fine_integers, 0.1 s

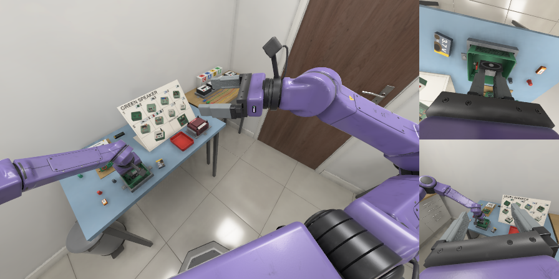R 419 -131 512, 59 78 -21, 81 -57 14, 94. L 569 213 85, 22 13 -97, -50 86 0, 23. Base. Head -19 48. Camera 125 -26 696, 63 -22 -74, -33 -95 0
41944,-13103,51195,-18275,-10844,-15916,9400,56913,21348,8493,-7530,27890,1038,2260,0,0,0,-3325,8366

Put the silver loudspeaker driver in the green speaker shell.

41951,-13112,51193,-18276,-10841,-15912,9400,56784,21309,8181,-7444,27874,673,3,-5,0,2,-3325,8366
